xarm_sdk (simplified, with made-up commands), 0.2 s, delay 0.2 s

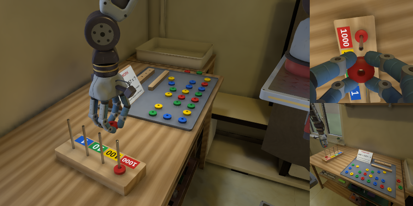R 585 418 206, 0 -1 -100, 7 100 -1, 9, tips 19 -13 145, 18 12 146, -18 12 145, -18 -12 146. Base. Camera 178 822 587, 48 -73 -49, -83 -55 1
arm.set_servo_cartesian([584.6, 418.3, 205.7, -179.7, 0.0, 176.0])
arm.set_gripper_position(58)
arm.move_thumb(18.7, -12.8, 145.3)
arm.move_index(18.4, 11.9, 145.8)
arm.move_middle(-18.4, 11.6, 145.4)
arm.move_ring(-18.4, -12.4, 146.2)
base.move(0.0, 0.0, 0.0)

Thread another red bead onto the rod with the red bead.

arm.set_servo_cartesian([576.7, 419.5, 196.1, -179.8, 0.0, 176.1])
arm.set_gripper_position(0)
arm.move_thumb(17.5, -4.4, 141.5)
arm.move_index(19.4, -2.0, 139.9)
arm.move_middle(-17.4, -0.9, 140.2)
arm.move_ring(-17.4, 3.4, 139.2)
base.move(0.0, 0.1, 0.0)
